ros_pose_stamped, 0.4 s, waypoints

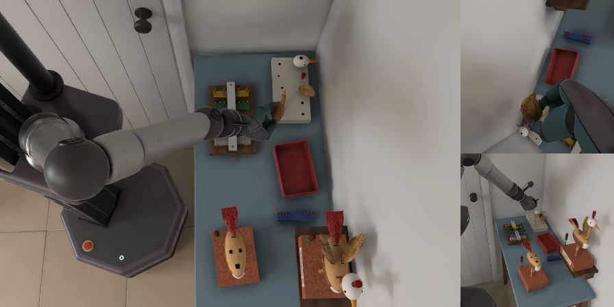R 527 281 1120, 27 92 -30, 53 -40 -75, 0, tips 15 37 124, 16 57 125, 7 45 62, -10 42 56, -22 42 51. Base. Camera 569 -197 2178, -10 29 -95, 95 32 0
pose: {position: {x: 0.5270, y: 0.2807, z: 1.1198}, orientation: {x: -0.791, y: -0.156, z: -0.273, w: 0.525}}
gripper: {position: 0.0000}
thumb: {thumb_x: 0.0151, thumb_y: 0.0374, thumb_z: 0.1238}
index: {index_x: 0.0160, index_y: 0.0571, index_z: 0.1249}
middle: {middle_x: 0.0066, middle_y: 0.0452, middle_z: 0.0624}
ring: {ring_x: -0.0101, ring_y: 0.0423, ring_z: 0.0560}
little: {little_x: -0.0220, little_y: 0.0421, little_z: 0.0505}
base: {forward: 0.0000, left: 0.0000, turn_left: 0.000}

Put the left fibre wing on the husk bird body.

pose: {position: {x: 0.5364, y: 0.1832, z: 1.1206}, orientation: {x: -0.746, y: -0.389, z: -0.269, w: 0.468}}
thumb: {thumb_x: 0.0170, thumb_y: 0.0464, thumb_z: 0.1208}
index: {index_x: 0.0171, index_y: 0.0477, index_z: 0.1217}
middle: {middle_x: 0.0066, middle_y: 0.0452, middle_z: 0.0623}
ring: {ring_x: -0.0102, ring_y: 0.0424, ring_z: 0.0559}
little: {little_x: -0.0215, little_y: 0.0416, little_z: 0.0508}
